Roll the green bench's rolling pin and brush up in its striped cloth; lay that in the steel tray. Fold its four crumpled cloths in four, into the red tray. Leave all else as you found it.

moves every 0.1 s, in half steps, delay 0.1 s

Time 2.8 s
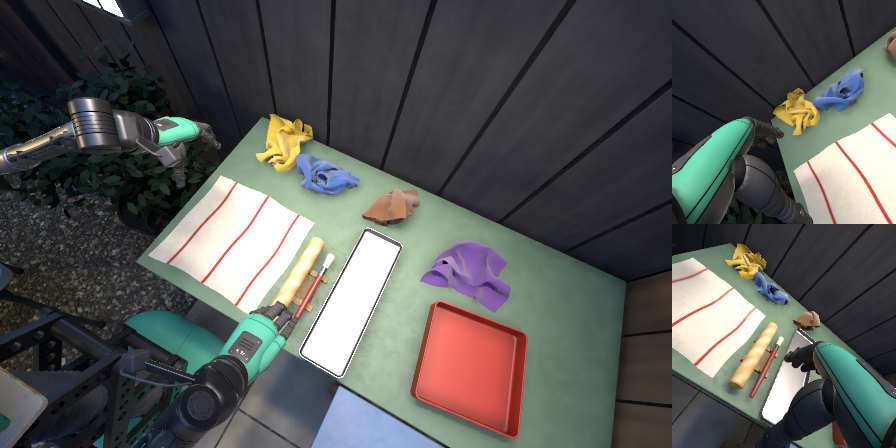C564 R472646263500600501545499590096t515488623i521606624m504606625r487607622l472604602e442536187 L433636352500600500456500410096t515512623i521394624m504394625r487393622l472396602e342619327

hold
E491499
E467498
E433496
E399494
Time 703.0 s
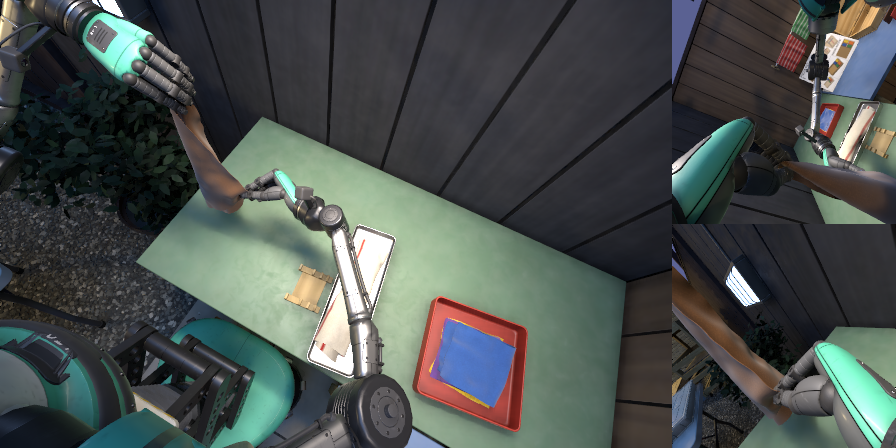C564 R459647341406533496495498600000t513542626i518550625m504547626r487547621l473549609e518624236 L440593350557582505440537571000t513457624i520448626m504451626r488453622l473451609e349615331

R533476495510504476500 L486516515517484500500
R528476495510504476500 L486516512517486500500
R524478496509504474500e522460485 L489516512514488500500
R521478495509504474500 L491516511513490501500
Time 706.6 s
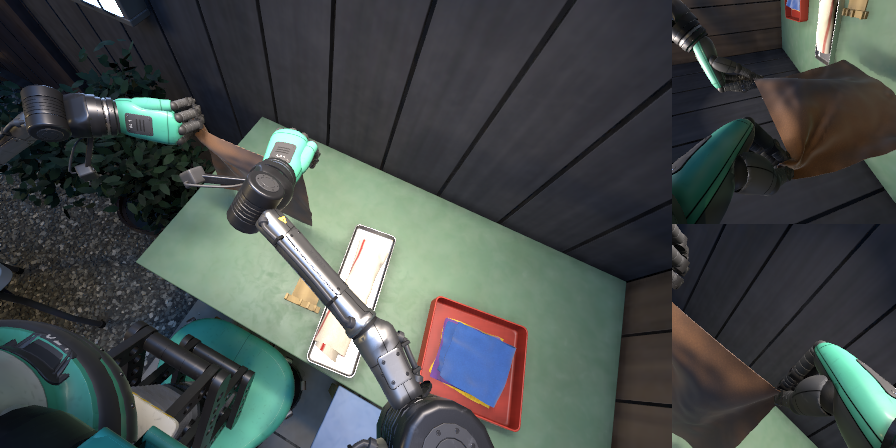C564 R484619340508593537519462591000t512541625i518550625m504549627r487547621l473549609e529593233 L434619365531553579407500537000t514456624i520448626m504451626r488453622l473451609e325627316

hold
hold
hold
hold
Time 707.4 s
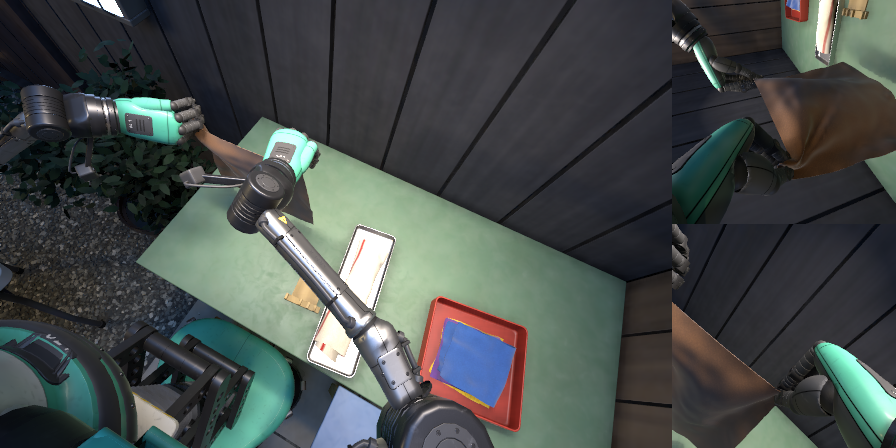C564 R484619340508593537519462591000t512541625i518550625m504549627r487547621l473549609e529593233 L434619365531553579407500537000t514456624i520448626m504451626r488453622l473451609e325627316

hold
hold
hold
hold
hold
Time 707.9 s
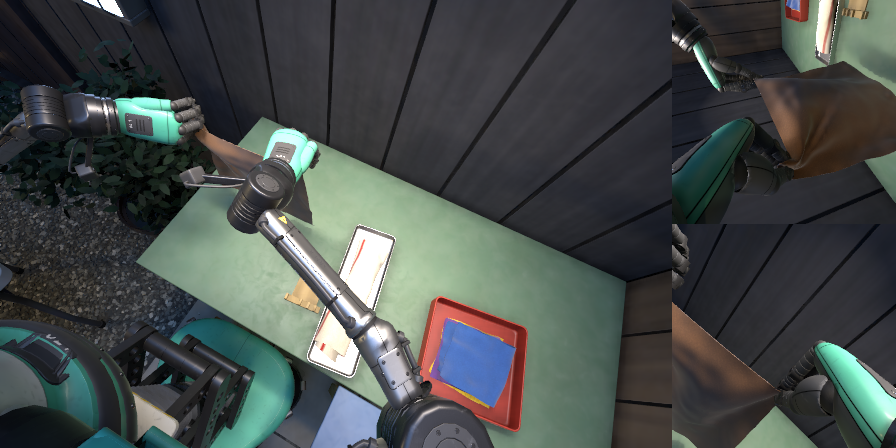C564 R484619340508593537519462591000t512541625i518550625m504549627r487547621l473549609e529593233 L434619365531553579407500537000t514456624i520448626m504451626r488453622l473451609e325627316

hold
hold
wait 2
R503500508498500501500 L503500508
R506500515 L507500517502500499500
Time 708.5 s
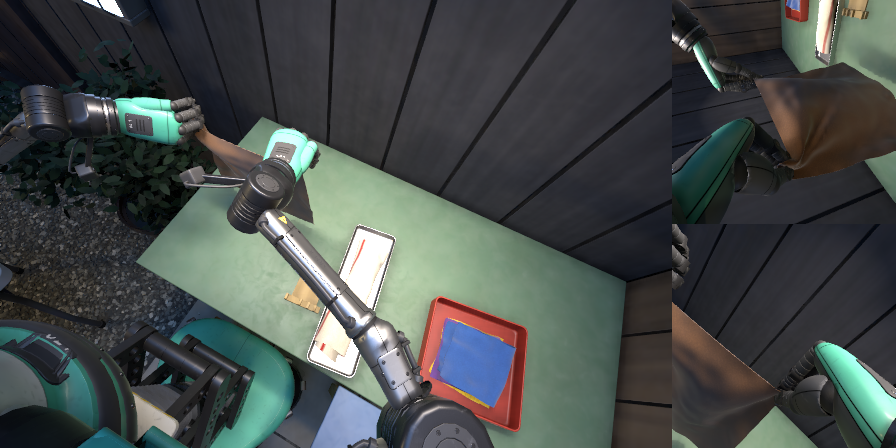C564 R484619340508593537519462591000t512541625i518550625m504549627r487547621l473549609e529593233 L434619365531553579407500537000t514456624i520448626m504451626r488453622l473451609e325627316

R512502528496500501500 L512502528
R515504536493500500500 L515504536504500499500
R518508544491498501500e490492531 L519508543504500499500
R519510550492498503500e488492535 L520512547503500498500
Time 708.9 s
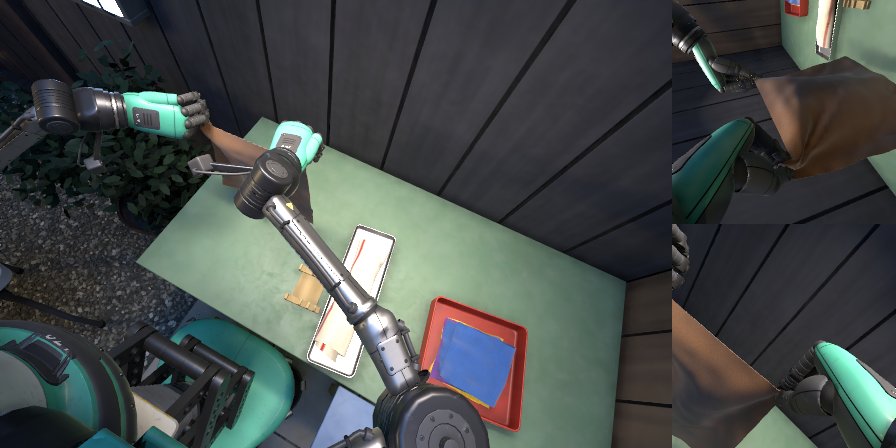C564 R486619345507594534519466592000t512542625i518550625m504549627r487547621l473549609e528593237 L436620370532552580407500537000t514456624i520448626m504451626r488453622l473451609e328627317

R522516553492500503500 L520516551
R520524551491500501500 L520522551502500499500
R514528539493500500500 L514528539
R506534520496500501500 L506534520500500500500
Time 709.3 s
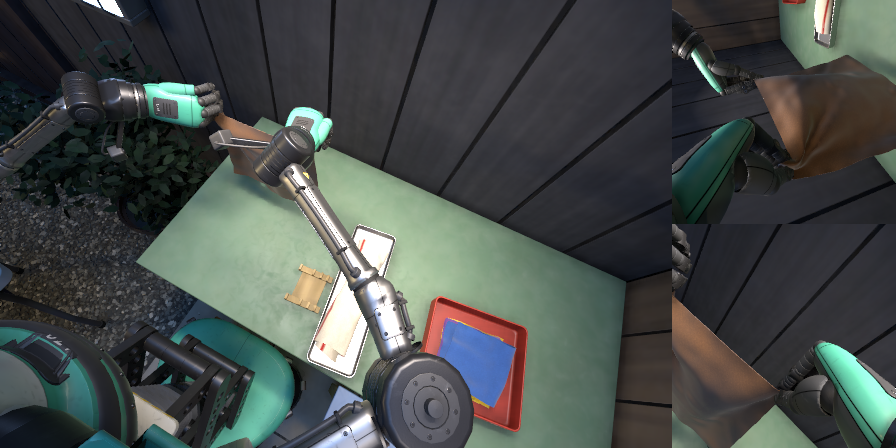C564 R490623356506596527519472594000t512542625i518550625m504549627r487547621l473549609e525593244 L440623381532550580407500537000t514456624i520448626m504451626r488453622l473451609e334628319

R494538492 L495538489497500502500
R484538470 L485538467496500501500
R481538457500502500500 L479536459496500501500
R480536456 L477534460495500503500
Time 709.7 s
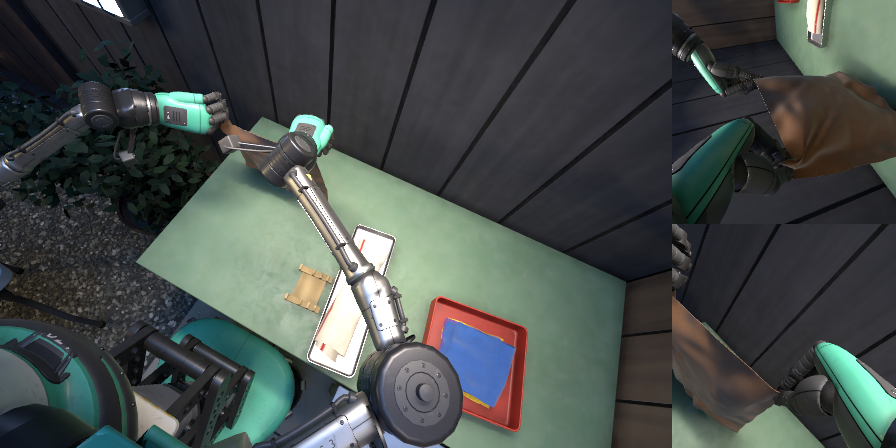C564 R490631356505597526519474595000t512542625i518550625m504549627r487547621l473549609e524596245 L440631380532552579407500537000t514456624i520448626m504451626r488453622l473451609e332630317

R479536459 L480534460495500503500
R480534460e509506477 L480534460495500503500
R479534459 L479532459494500502500
R479530459 L479532459
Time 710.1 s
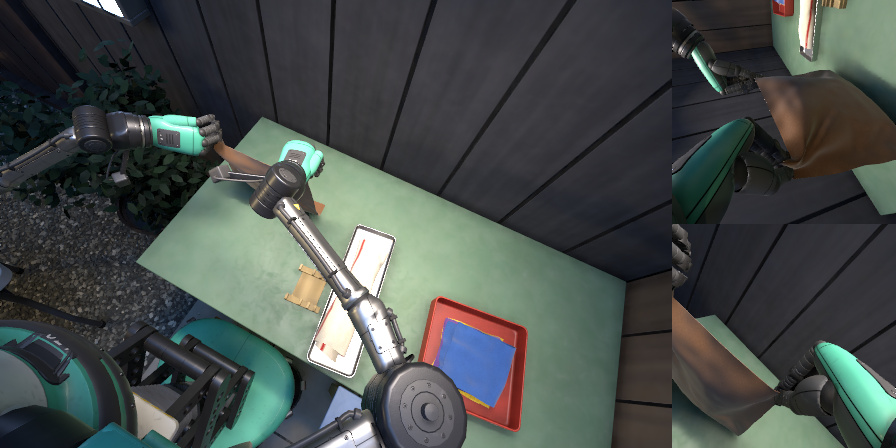C564 R486637348505597525520474595000t512542625i518550625m504549627r487547621l473549609e526599240 L436637373531555578407500537000t514456624i520448626m504451626r488453622l473451609e325631312

R479532459 L479532459496500501500
R482534459 L480534460
R480536460 L481534462497500502500
R480538460 L481536462495500503500
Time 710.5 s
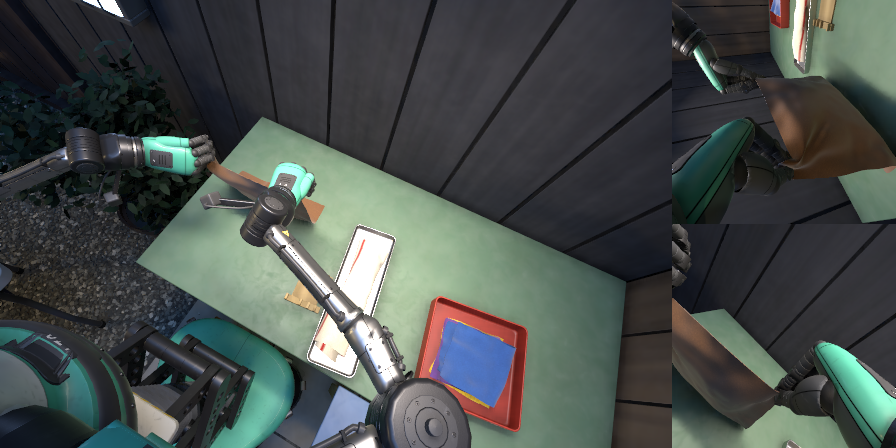C564 R481645339505597525520474595000t512542625i518550625m504549627r487547621l473549609e527601235 L431645363531558576407500537000t514456624i520448626m504451626r488453622l473451609e319631307

R480536460 L480536460
R481536462 L480536460496500501500
R480536460 L479536461496500501500
R480538460 L480536463495498503500
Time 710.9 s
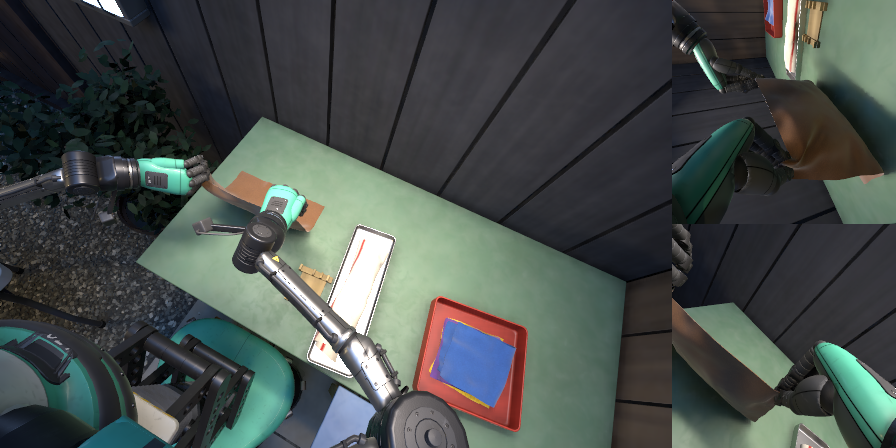C564 R477653330505597525520474595000t512542625i518550625m504549627r487547621l473549609e528605231 L427653355530560574407500537000t514456624i520448626m504451626r488453622l473451609e313630302

R481538462e500510486 L481536462
R483538464 L483536464497500502500
R484534465 L485534467496500501500
R485530471 L485530471496500501500
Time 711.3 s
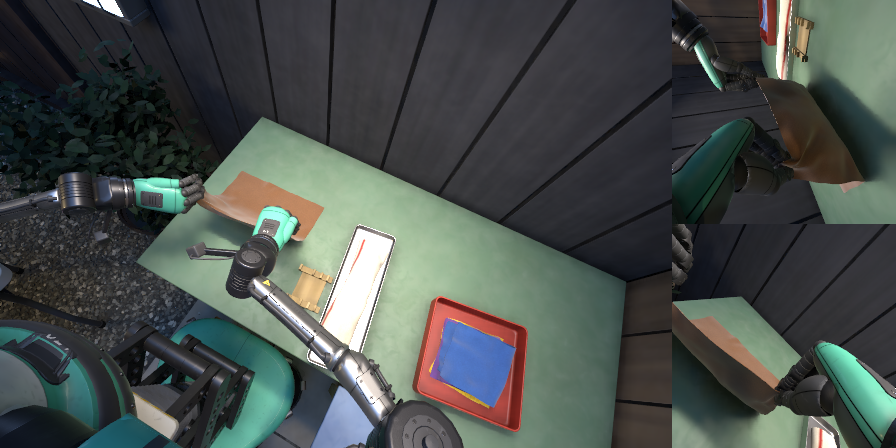C564 R473661323505597525520474595000t512542625i518550625m504549627r487547621l473549609e527608228 L423661348529562573407500537000t514456624i520448626m504451626r488453622l473451609e308629296

R488522479 L490524478
R492516484 L493516486498500501500
L497508492
L498502497
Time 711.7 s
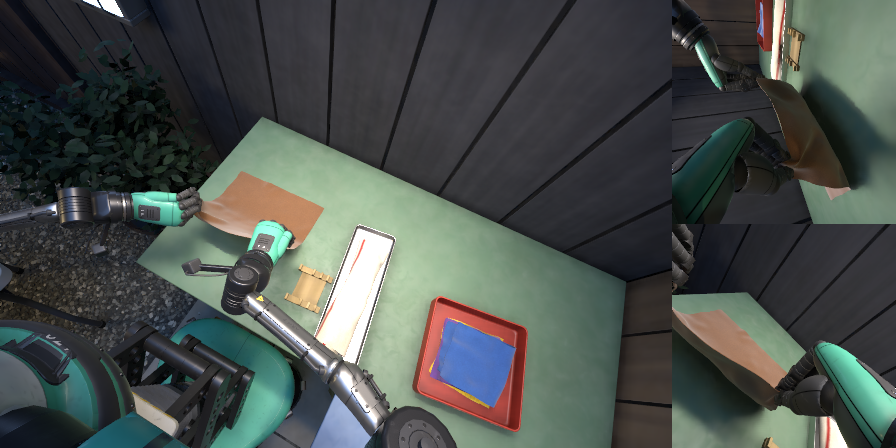C564 R471666318505597525520474595000t512542625i518550625m504549627r487547621l473549609e527610225 L421666343528564571407500537000t514456624i520448626m504451626r488453622l473451609e306629293

hold
R500500500
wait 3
R503500508498500501500 L504498507
R507500514496500501500 L507500514498500501500
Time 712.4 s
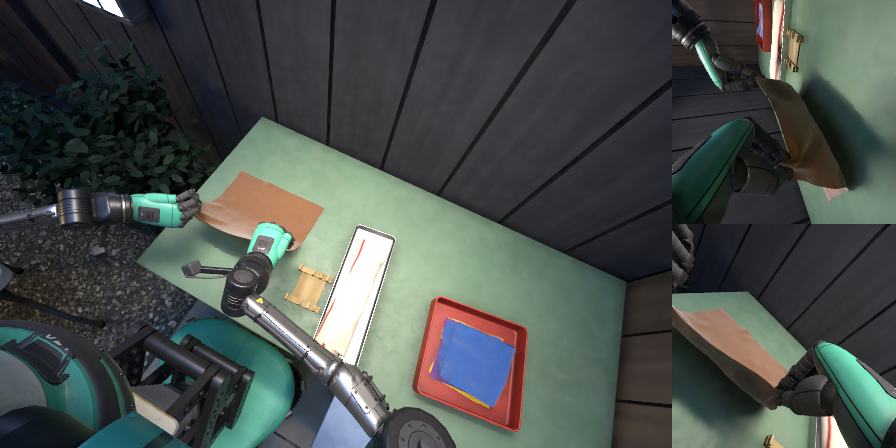C564 R471666317505597525520474595000t512542625i518550625m504549627r487547621l473549609e527611225 L421666342528564571407500537000t514456624i520448626m504451626r488453622l473451609e306629292

R512500525491500501500 L511500524497500502500
R515502533489500502500 L516504530494500502500
R520504540488500503500 L521504539494500502500
R522506543487500502500 L523506540494502502500
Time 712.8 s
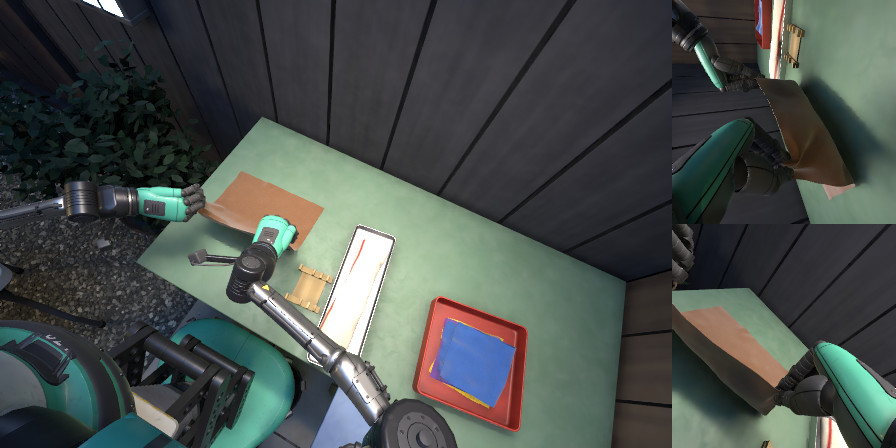C564 R473667322504598520520480596000t512542625i518550625m504549627r487547621l473549609e527610229 L423667347527566570407500537000t514456624i520448626m504451626r488453622l473451609e309630296

R525508544487500502500e495488535 L524506542494502502500e535516527
R524510542485500503500e493486536 L523508540492500503500
R524512542485500503500 L523512540491500504500
R522514543485500503500 L523514540489500505500
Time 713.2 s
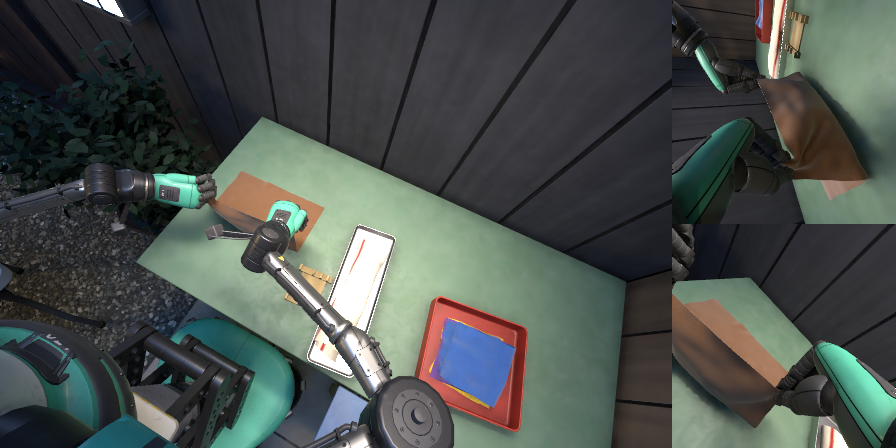C564 R478669330502599510520490597000t512542625i518550625m504549627r487547621l473549609e525608235 L428668355526570566407500537000t514456624i520448626m504451626r488453622l473451609e316634302

R521518541483500504500 L523518540486500505500
R523522540483500504500 L521520539485500506500
R521526539483500504500 L521524539485500506500
R520528537485500503500 L520526537486500505500
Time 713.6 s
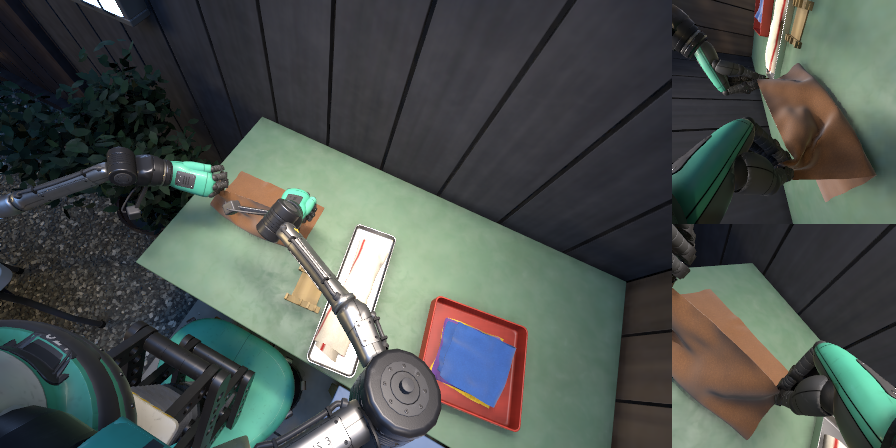C564 R482672338499600500520500598000t512542625i518550625m504550628r487547621l473549609e522608243 L432672362524576560407500537000t514456624i520448626m504451626r488453622l473451609e325635308

R520528537484500501500 L519528535486500505500
R517530536482500502500 L517530536483500504500
R517534536482500502500 L517532536482500502500
R516536535483500504500e464506546 L516534535481502501500
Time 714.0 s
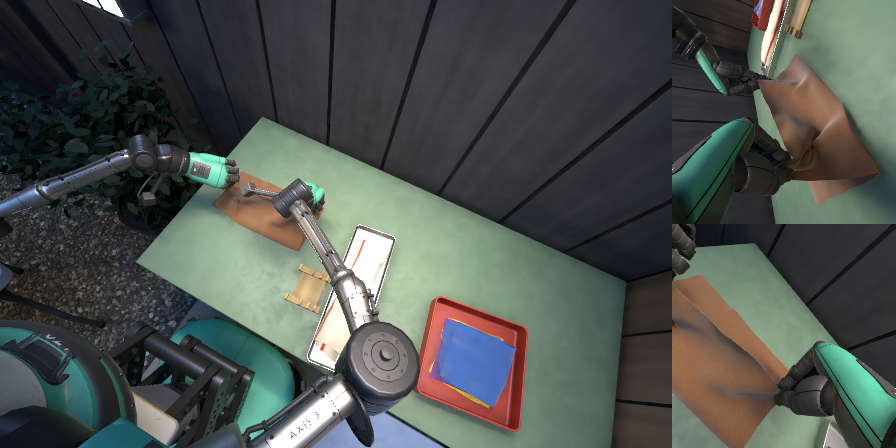C564 R486679346497599486520514597000t512542625i518550625m504550628r487547621l473549609e517609252 L436679371521584550407501537000t514456624i520448626m504451626r488453622l473451609e335637312

R514536532483500504500e461506546 L514534532481502501500
R512534528485500503500 L512532528482500502500
R510532522487500502500 L511530524481500503500
R512528521487500502500 L510526522479500505500
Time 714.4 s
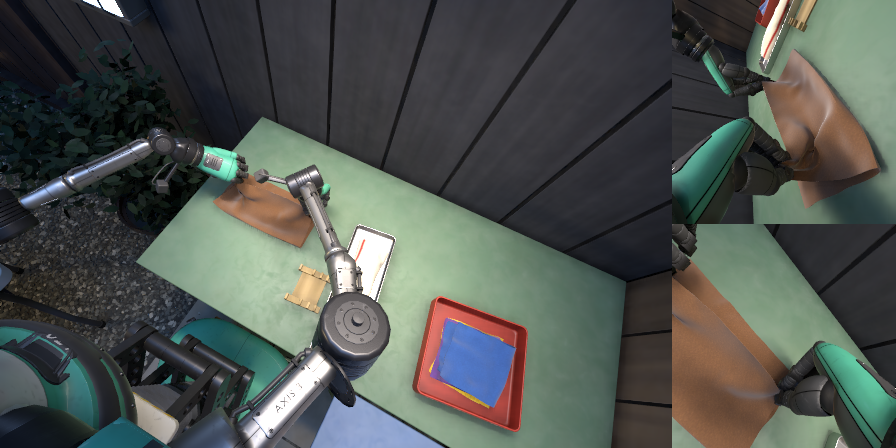C564 R489685352494597475519526595000t512542625i518550625m504550628r487547621l473549609e509611262 L439685377521590540407505537000t514456624i520448626m504451626r488453622l473451609e345637316

R510522518488500501500 L505522518481502503500
R506520513491500501500 L505518514482502502500
R503514508493500500500 L502512511487500502500
R502508503496500501500 L503506505491500501500
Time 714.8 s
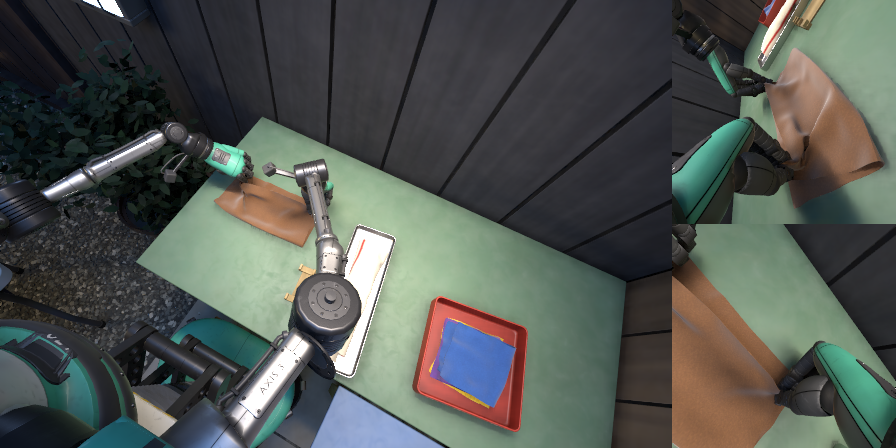C564 R491692356492594466518535592000t512542625i518550625m504550628r487547621l473549609e500613269 L441692381518595525408508537000t514456624i520448626m504451626r488453622l473451609e356635319

R501504502
hold
hold
hold
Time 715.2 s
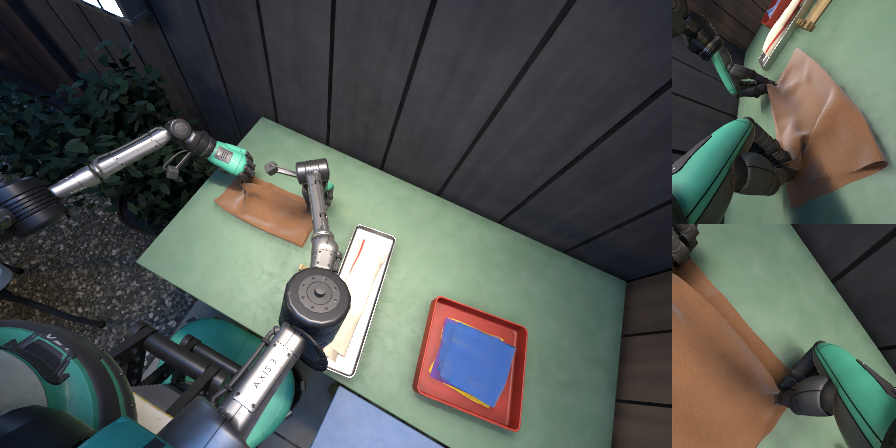C564 R491693356492593464518537591000t512542625i518550625m504550628r487547621l473549609e497614271 L441692381518596521408509537000t514456624i520448626m504451626r488453622l473451609e359635320

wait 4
R501498502t505525490i502486494m500491494l500501500 L497500502t503481492m501507496l499499500
R502498503t504514495i502493497m500499497r500506501l499506501 L496500505t503491496i500505498m500500498r499494500l499495500
R503498505t504497499i503505500m500510500r500510501l499513501 L496500505t502506499i501494499m500491499r500488500l498485501
R503500505t503488499i503513500m501513498r500513500l500515500 L497500502t501514500i501489499m500486499r500485501l500485500
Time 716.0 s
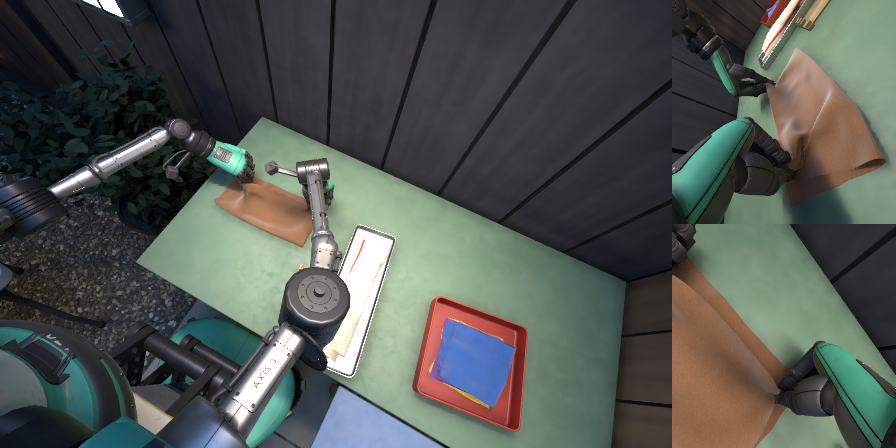C564 R492693356492593464518537591000t512542625i517550625m503550627r487547621l473549609e497614271 L441693381518596521408509537000t514457624i520448626m504451626r487453622l472451609e359634320

R503500505t503485499i502515500m501514499 L495500503t501515501i500487499m500488499r501491500
R502500503t501487500i501511500m500507499r500508500l501507499 L495498503i500491500m500492500r500493499l501494499
R501498502t500495500i501503500r500505500 L497498502t500504500i500497500m500497500r500496499
Ri500499500
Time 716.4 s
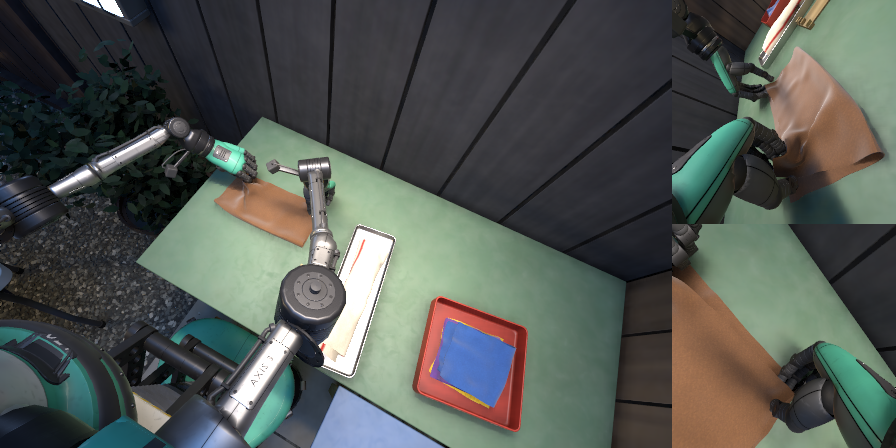C564 R493693357492593464518537591021t515529624i521566626m504565626r487562622l472566609e496614272 L440693382518596521408509537020t515471624i521435625m504436625r488438622l472435609e359634321

Rt500501500
Rr500501500
R501500502 L498500501
R508498512 L490498507
R515496522 L481496515
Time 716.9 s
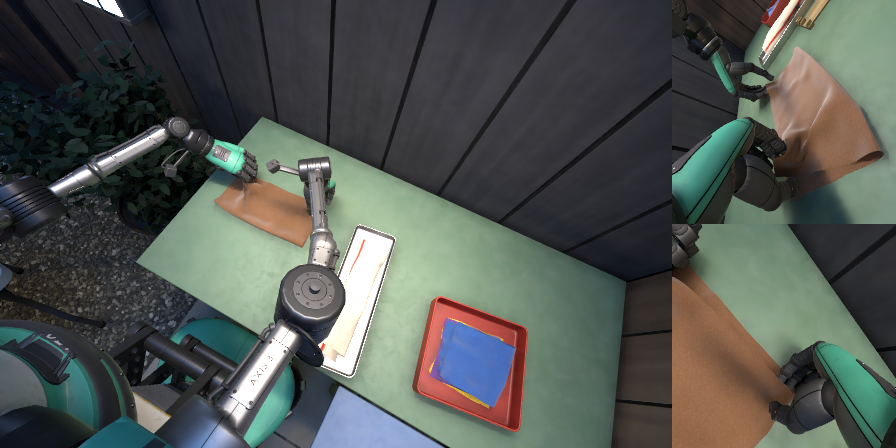C564 R493693358492593464518537591022t515528624i521565626m504565626r487565622l473567609e495613272 L440693383518596521408509537021t515471624i521435625m504435625r487435621l472433609e359634321

R515494522 L477492516
R511492517 L481490511
R508486512 L486484507
R504478509 L489476505
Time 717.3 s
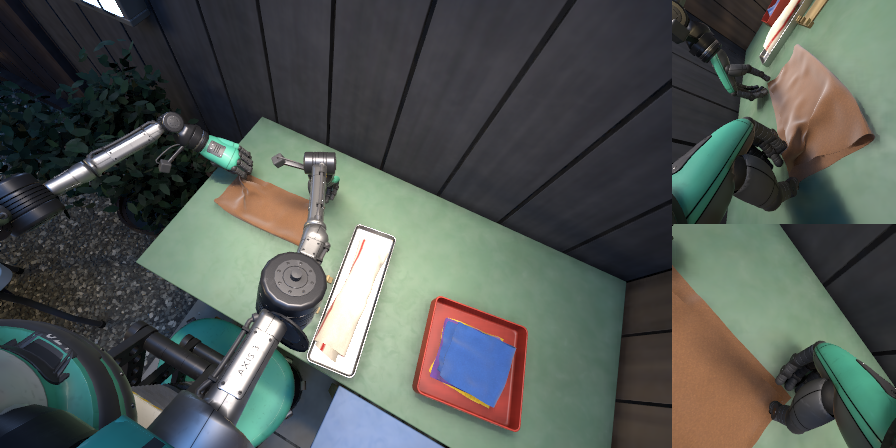C564 R496692361492593464518537591022t515529624i521565626m504565626r487565622l473567609e488613277 L436691385518596521408509537022t515471624i521435625m504435625r487435621l472433609e357633321

R504470507 L491468504
R503466505 L494468502
R503478501 L497480499
hold
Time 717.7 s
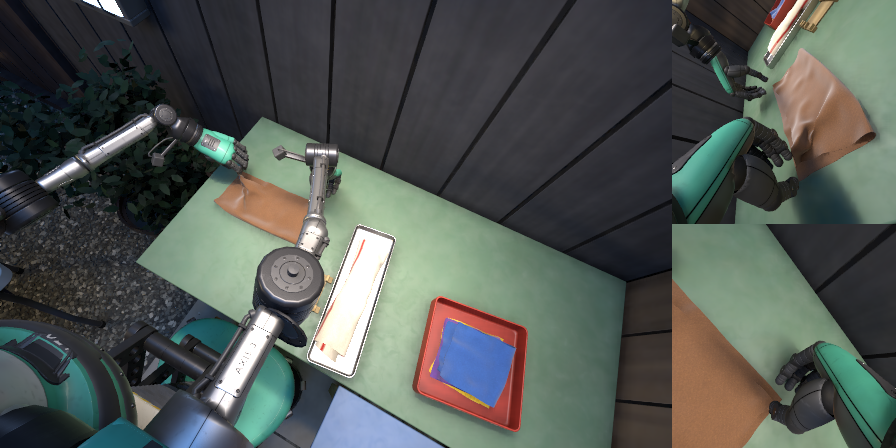C564 R497686363492593464518537591022t515529624i521565626m504565626r487565622l473567609e488610277 L434686386518596521408509537022t515471624i521435625m504435625r487435621l472433609e355632322

hold
R498498501 L500498500
L500498500
Rt500498500i500503500m500502500r500502500l500502500 Lt500503500i500497500m500496500r500496500l500496500
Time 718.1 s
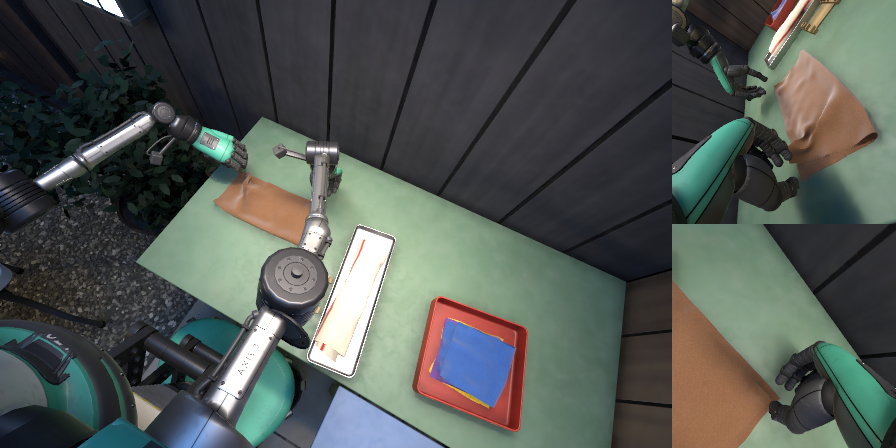C564 R497686363492593464518537591022t515529624i521565626m504565626r487565622l473567609e489610277 L434685386518596521408509537022t515471624i521435625m504435625r487435621l472433609e354632322

R496496498500496500500t500492500i500508500m500508500r500508500l500508500 L499494498501498502500t500509500i500491500m500491500r500491500l500491500
R494490495503492501500t500487500i500513500m500513500r500513500l500513500 L498488494t500514500i500486500m500486500r500486500l501488500
R489482491506486501500t500484500i500516500m500514500r500515500l500513500 L496480491503496501500i500488500m500489500r500489500l501491500
R487476487507480500500t500487500i500513500m500513500r500513500l500511501 L494474487504494499500l500494500
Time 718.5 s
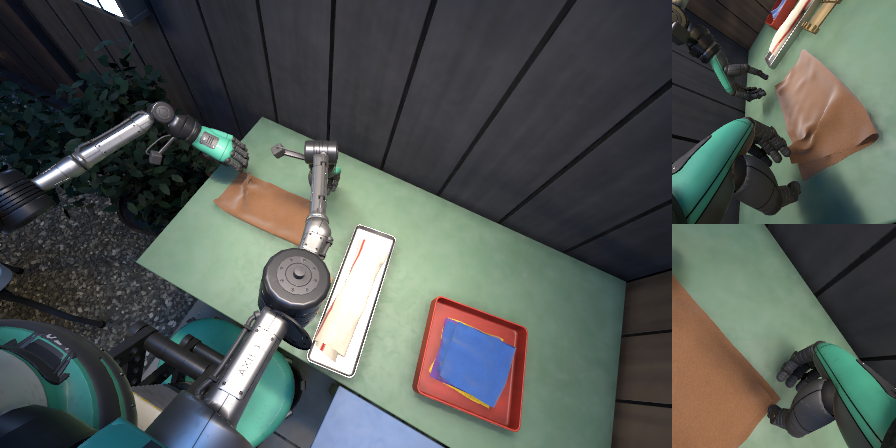C564 R496685363493593464516536592036t515521624i521572626m504573626r487573622l473575609e491610276 L433684386517596522407508536038t515480624i521426625m504426625r487426622l472424609e353632322

R480470485510474500500e554488468 L492466484507490500500l500496500
R474468484513470501500t500496500 L490460482507490500500m500499500r500499500
R473470482513470501500l500502499 L489456481507490500500l500499500
R474474484511470502500 L488456479507490500500
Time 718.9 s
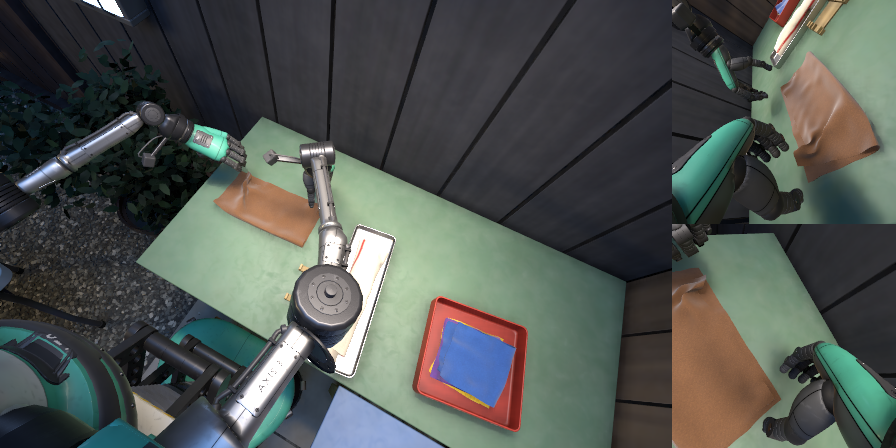C564 R492679360499596471499529596062t515509624i521585626m504585626r487586622l472587610e502608269 L432677383516595527405507531051t515486624i521420625m504420625r487420621l473417609e345632320

R475478485511468502500 L485454478507490500500
R474482486511468502500 L484454477507490500500
R472488487511470502500 L486452476507490500500
R473494489509470503500 L485452474506490501500
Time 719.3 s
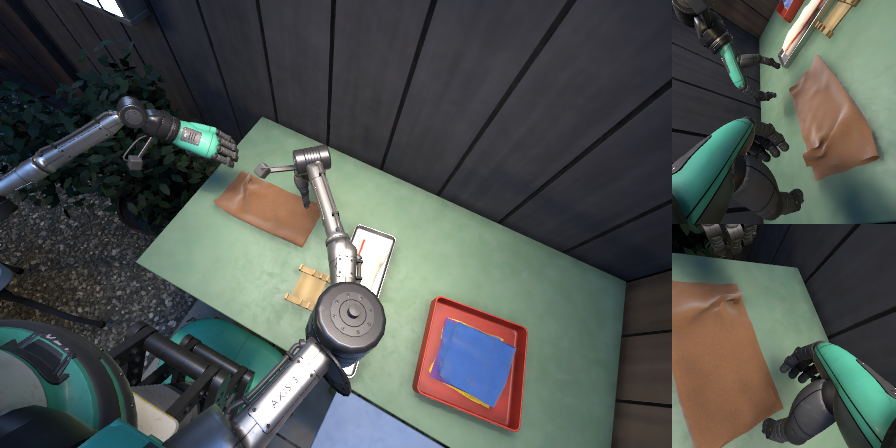C564 R487674358505598479478521595063t515508624i521585626m504586626r487586622l472588609e508608264 L429668379514593533403505524052t515486624i521420625m504420625r487419621l473417609e336631318

R474498491509468506500 L483450475507490503500
R473498492507468507500 L482450474507488503500
R472500490506468505500 L481448472507488503500e462476497
R472500490506468505500 L478446471507488503500
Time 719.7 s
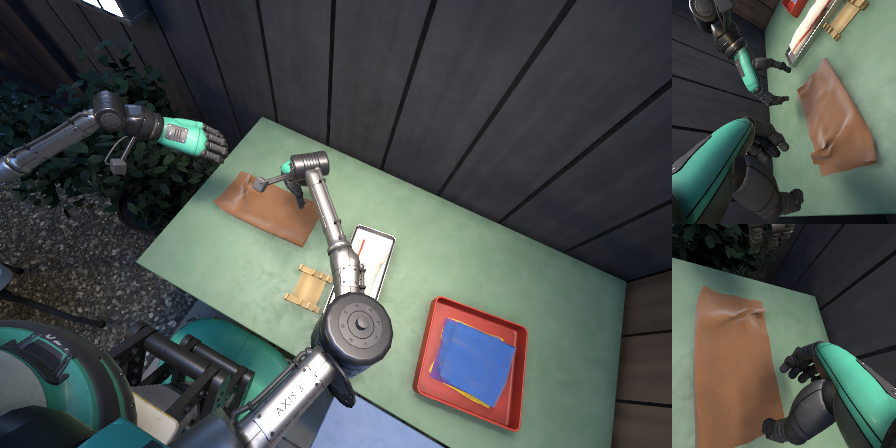C564 R481674356506599487456514589063t515508624i521585626m504586626r487586622l472588609e510610261 L426657374510592539401503517052t515486624i521420625m504420625r487419621l473417609e329628317

R471498493507468507500 L477444470507488503500
R471498493507468507500 L476444468506488501500
R471500493506468505500e493504504 L473442467506488501500
R472500495506468505500 L472442466507488503500
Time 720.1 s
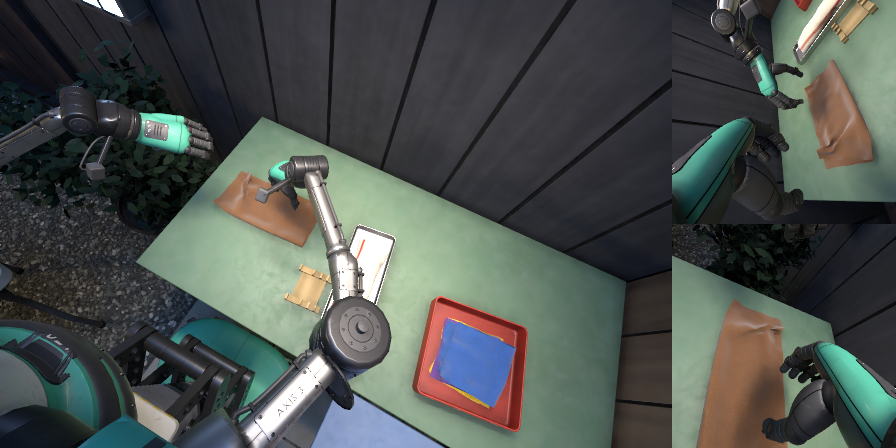C564 R475673355504600494436507577063t515508624i521585626m504586626r487586622l472588609e510612260 L421646368505590544400501508052t515486624i521420625m504420625r487419621l473417609e321623316

R473500496506472505500 L475446466507488503500
R476500497504476507500 L478454471506490501500
R482500498503480505500 L483464478504492502500
R487498499504486502500 L487474485
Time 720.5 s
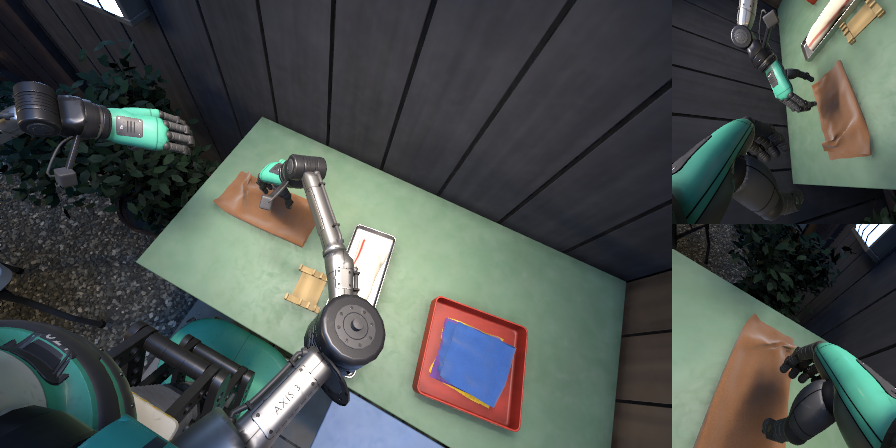C564 R470674354501600498422502562063t515508624i521585626m504586626r487586622l472588609e508614261 L415635361500587549400500500052t515486624i521420625m504420625r487419621l473417609e315617315

R493500500 L493484493501498502500
R497498499500498500500 L498494497
hold
hold
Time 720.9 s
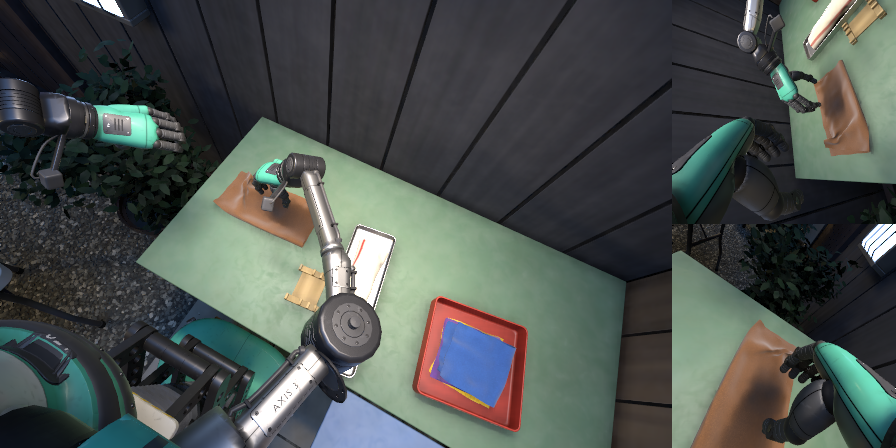C564 R468674354501600500418501557063t515508624i521585626m504586626r487586622l472588609e507614262 L413631359498587550400499498052t515486624i521420625m504420625r487419621l473417609e314615315

hold
Ri500501500
Rt500496501i500506501m501503500r500495499l500499501
Rt500489500i501513500m501509500r501477491l502484501
Rt500484499i502514499m502516500r502458470l506459489
Rt500485498i502511499m502517500r502463453l507454466
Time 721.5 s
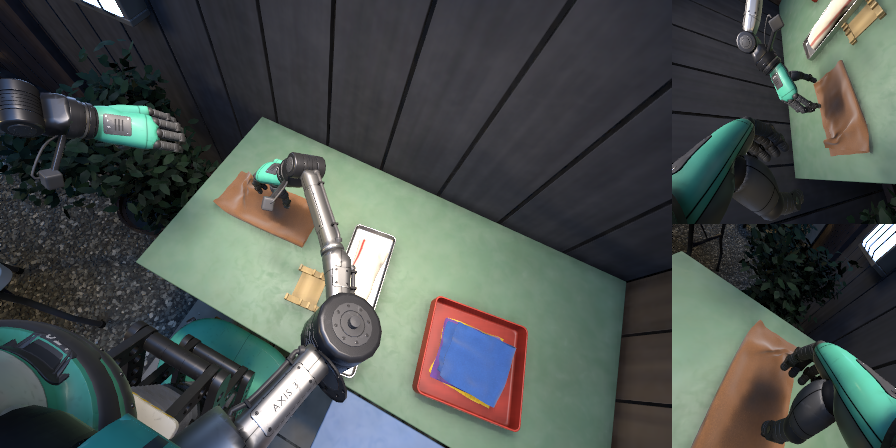C564 R468673354501600500418501557073t515503625i521592626m504589626r488577619l473584610e507614262 L413631359498587550400499498052t515486624i521420625m504420625r487419621l473417609e314615315

Ri501506499r502480460l503472454
Ri501504499l501492466
Rl500500484
Rr500501495l501500494
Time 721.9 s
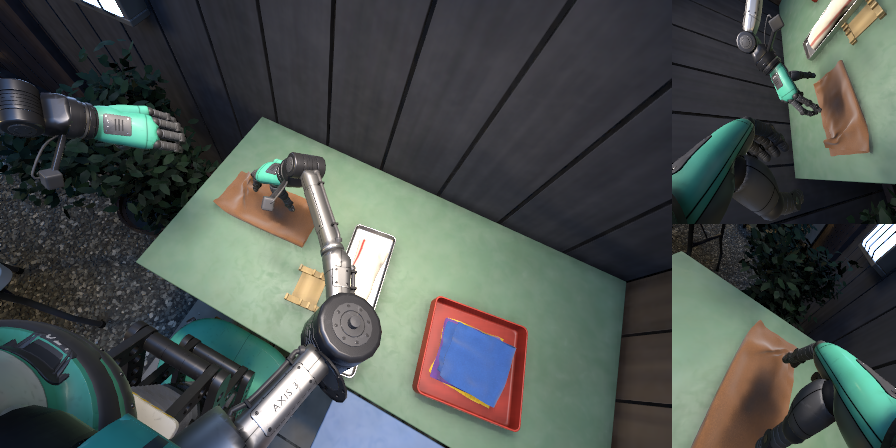C564 R468673354501600500418501557096t515488623i523602626m506606626r490540571l478539566e507614262 L413631359498587550400499498052t515486624i521420625m504420625r487419621l473417609e314615315

Ri500503499r500501496
R497502499500498500500t500509501i500497500m500496499
R494508502t500515501i500491500m500490499
R489514505500496500500t500515501i500490500m500489500
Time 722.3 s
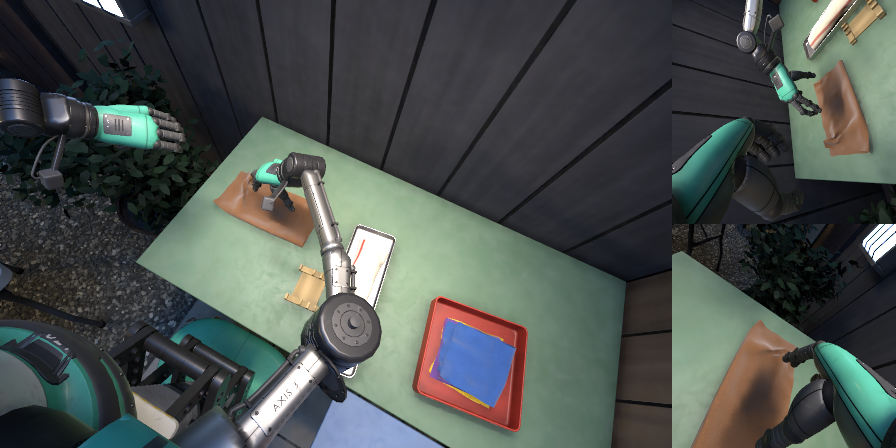C564 R468674354501600500418501557096t515490623i524603625m506605626r490540567l479539560e507614262 L413631359498587550400499498052t515486624i521420625m504420625r487419621l473417609e314615315

R486522507500492500500t500511500i500493499m500487500
R483530507501490502500i500492499m500489500
R481538508501488502500t500507500i500499500m500498500r500500499
R483542507500488500500t500501500i500499500m500499500
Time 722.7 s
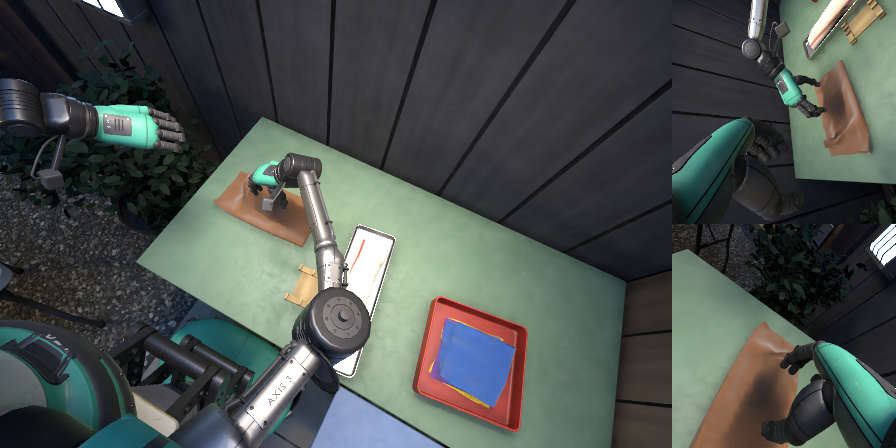C564 R465678355500600500415500553068t515507624i523590625m506589625r490540567l479539560e503616265 L413631359498587550400499498052t515486624i521420625m504420625r487419621l473417609e314615315

R483542507500488500500t500501500i500499500
R487542506500490500500t500507500i500494500m500495500r500500499l500501499
R492538506500494500500t500499500i500499500m500499500r500500501l500501500
R495534503500496500500i500498500m500498500r500500501
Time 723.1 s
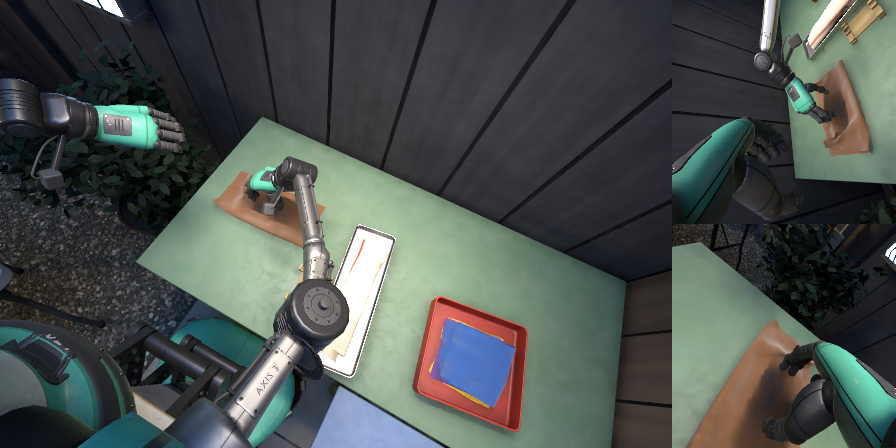C564 R462687357500600500411500545062t515510624i523587625m506588625r490540566l479539559e495620269 L413631359498587550400499498052t515486624i521420625m504420625r487419621l473417609e314615315

R496526501502496499500
R496516501l500499500
R498506501
hold
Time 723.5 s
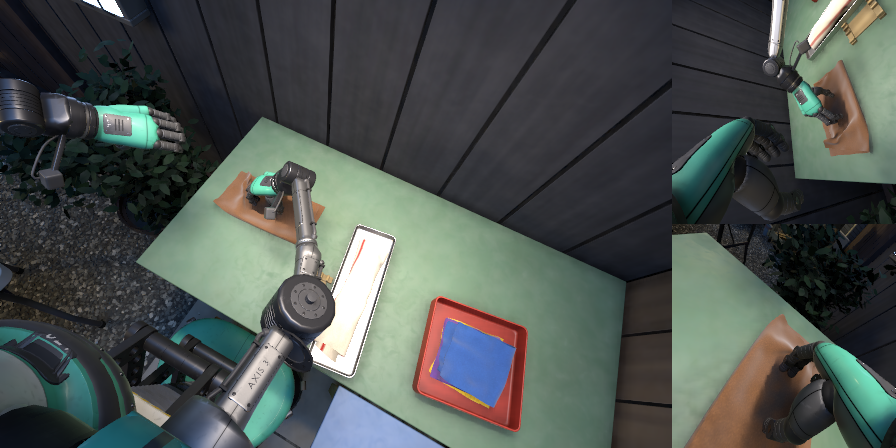C564 R461693357500600500410500543063t515508624i523586625m506586625r490540567l479539560e491622270 L413631359498587550400499498052t515486624i521420625m504420625r487419621l473417609e314615315

hold
R500500500
R500502500
R500506500
R500508500
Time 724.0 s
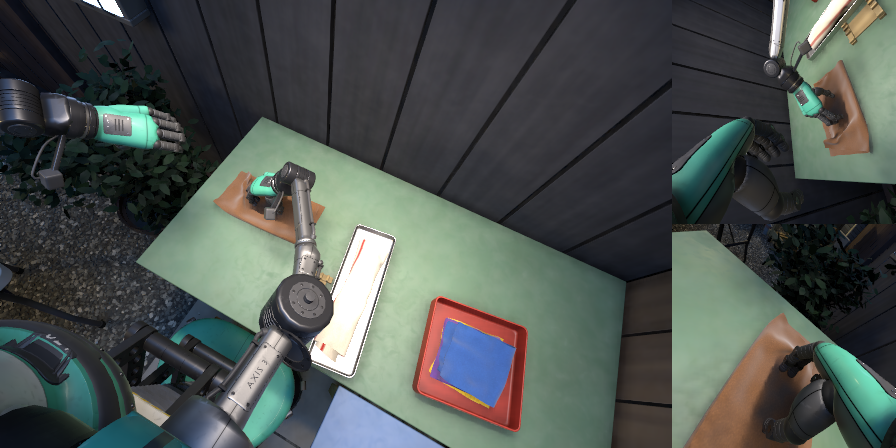C564 R461693358500600500410500543063t515508624i523585625m506586625r490540567l479539560e491622271 L413631359498587550400499498052t515486624i521420625m504420625r487419621l473417609e314615315

R500508500
R500508500
R499508498
R499508498
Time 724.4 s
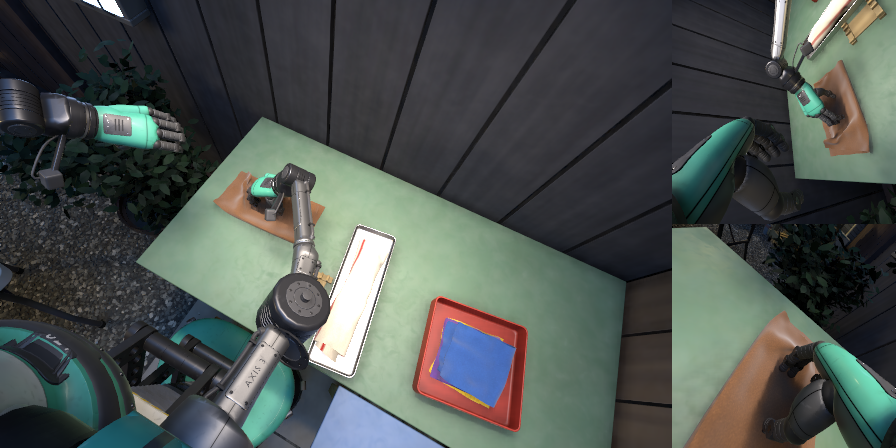C564 R461695358500600500410500543062t515508624i523585625m506585625r490540567l479539560e489622271 L413631359498587550400499498052t515486624i521420625m504420625r487419621l473417609e314615315

R501510497
hold
hold
Rt500505500i500496500m500496501
R501508497t500511500i500490500m500490501
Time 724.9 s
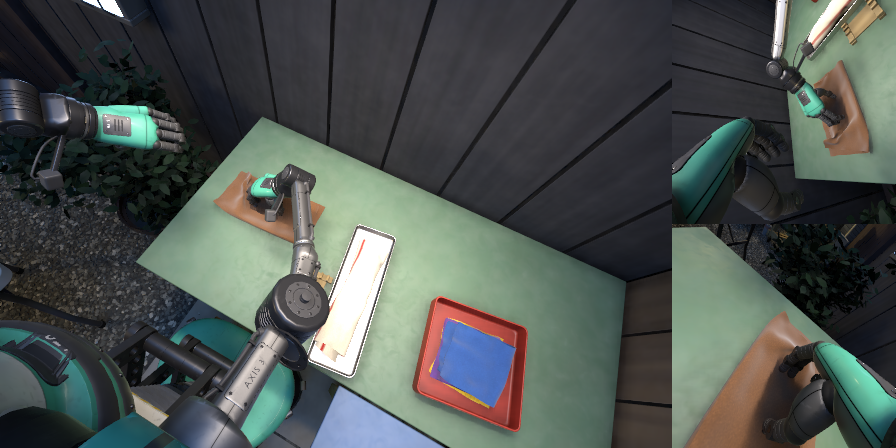C564 R461695358500600501410499543062t515508624i523585625m506585625r490540567l479539560e489622271 L413631359498587550400499498052t515486624i521420625m504420625r487419621l473417609e314615315

Rt500513500i500488500m500488500
Rt500512500i500488500m500488500
Rt500510500i500495500m500495500
Rt500503500i500495500m500495500
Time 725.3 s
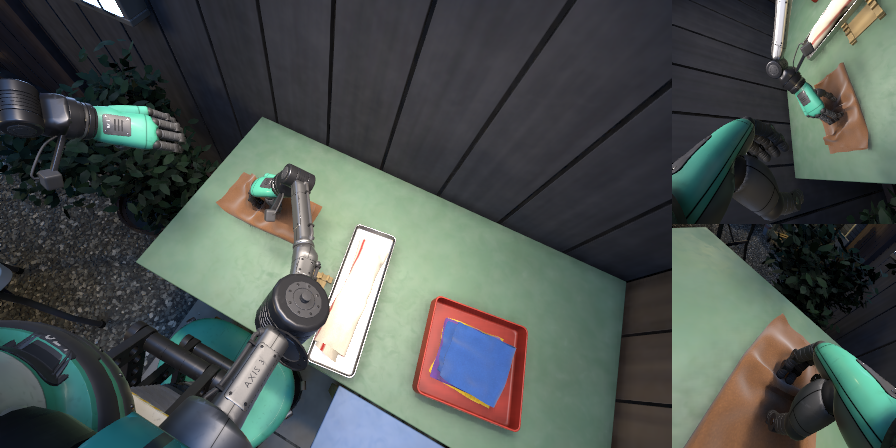C564 R461695358500600501410500543039t515519624i523572625m506572625r490540567l479539560e489622271 L413631359498587550400499498052t515486624i521420625m504420625r487419621l473417609e314615315

Rt501503500
Rt501501500i500499500m500499500
R502508499t501506499i500497499m500498499r500500498l500501499
Rt501511498i500495499m500496499r500500497l501500497
Rt501511498r500500497l501501497
